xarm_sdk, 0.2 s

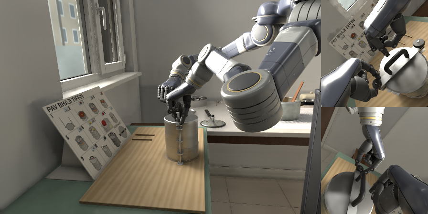R 471 -4 201, 9 32 -94, 24 91 33, 0, tips 21 44 81, 17 48 124, 6 43 74, -10 40 66, -22 39 60. L 432 78 190, 1 0 -100, -98 20 -1, 4, tips 5 -34 124, 26 -61 126, 7 -44 69, -10 -41 63, -21 -40 56. Base. Camera 354 830 429, 18 -95 -25, -98 -18 -5
right.set_servo_cartesian([471.3, -4.5, 201.1, 160.7, 0.3, 165.2])
right.set_gripper_position(0)
right.move_thumb(20.9, 44.4, 80.7)
right.move_index(17.2, 47.6, 124.5)
right.move_middle(6.0, 43.4, 74.5)
right.move_ring(-10.2, 40.1, 66.2)
right.move_little(-22.4, 38.8, 59.5)
left.set_servo_cartesian([432.4, 78.2, 190.1, -179.5, 0.3, -101.5])
left.set_gripper_position(38)
left.move_thumb(4.9, -33.6, 124.3)
left.move_index(26.2, -61.4, 126.0)
left.move_middle(7.0, -44.5, 68.7)
left.move_ring(-9.7, -40.9, 62.7)
left.move_little(-21.4, -40.4, 56.4)
base.move(0.0, 0.0, 0.0)

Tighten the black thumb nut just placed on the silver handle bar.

right.set_servo_cartesian([471.5, -4.3, 201.0, 160.7, 0.3, 165.2])
right.move_index(16.9, 47.6, 124.3)
right.move_middle(5.8, 43.3, 74.2)
right.move_ring(-10.2, 40.1, 66.1)
right.move_little(-22.4, 38.5, 59.2)
left.set_servo_cartesian([432.4, 78.8, 189.7, -179.6, 0.3, -101.5])
left.set_gripper_position(0)
left.move_thumb(4.4, -41.6, 122.7)
left.move_index(26.9, -52.3, 123.5)
left.move_middle(6.9, -44.6, 68.0)
left.move_ring(-9.7, -40.9, 62.8)
left.move_little(-21.0, -40.4, 56.0)
